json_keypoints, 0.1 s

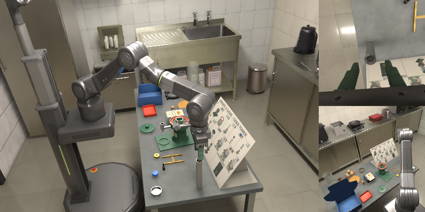R 550 -510 208, 0 1 -100, 2 100 1, 50. Base. Camera 345 -1319 952, 7 85 -52, 99 -13 -8
{"arm": {"points": [550.5, -511.9, 328.2, 549.7, -545.5, 207.9, 550.8, -475.5, 208.7]}, "base": [0.0, 0.0, 0.000]}

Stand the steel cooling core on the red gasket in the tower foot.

{"arm": {"points": [550.3, -514.2, 319.1, 549.7, -548.3, 198.9, 550.8, -478.3, 199.4]}}
